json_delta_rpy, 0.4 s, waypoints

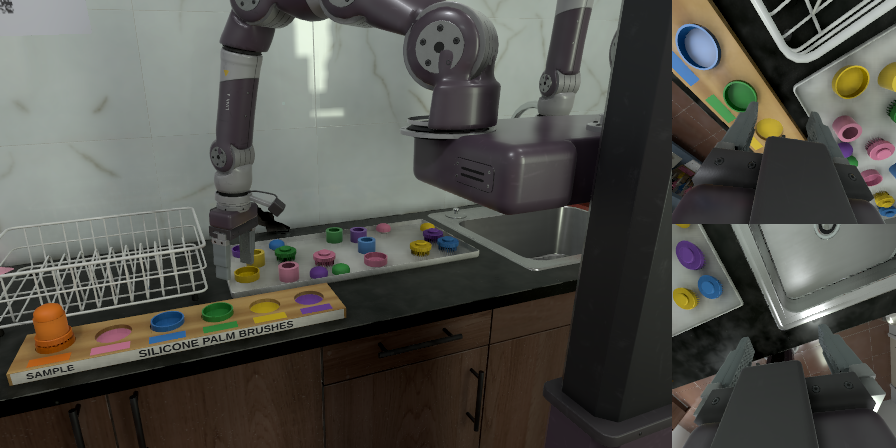R 327 -245 200, 13 -3 -99, -21 -98 0, 94. L 369 462 91, 5 6 -100, 74 -68 0, 71. Base. Camera -492 554 451, 89 -32 -31, -34 -94 -2

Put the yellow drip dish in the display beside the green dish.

{"right": {"position": {"x": 0.0, "y": 0.2, "z": -0.3}}, "left": {"position": {"x": 110.2, "y": -36.7, "z": -21.5}, "rotation": {"roll": -3.0, "pitch": 2.6, "yaw": 18.0}}}
